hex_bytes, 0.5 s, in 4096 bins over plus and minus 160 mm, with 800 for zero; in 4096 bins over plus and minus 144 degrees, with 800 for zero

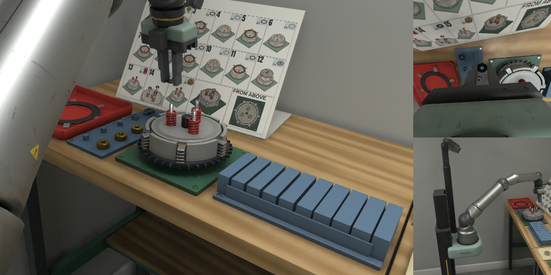R -57 264 846, 8 99 12, 83 0 -56, 22. Camera 372, 3 43 90, 100 -7 0

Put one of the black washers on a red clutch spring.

5AEC38676800800800FFF
